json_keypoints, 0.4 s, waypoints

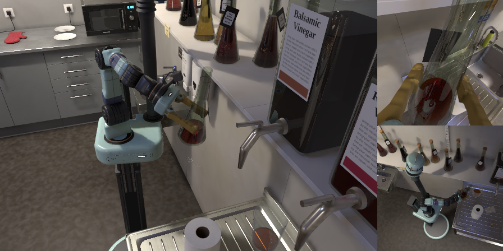R 338 260 1397, 40 78 -48, 85 -52 -14, 56. Camera 1060 128 1885, -81 12 -57, 14 99 1
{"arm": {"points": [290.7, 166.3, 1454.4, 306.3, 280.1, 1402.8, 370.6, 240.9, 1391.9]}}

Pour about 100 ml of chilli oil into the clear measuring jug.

{"arm": {"points": [289.3, 165.2, 1494.4, 308.9, 276.4, 1442.1, 365.1, 242.2, 1432.6]}}
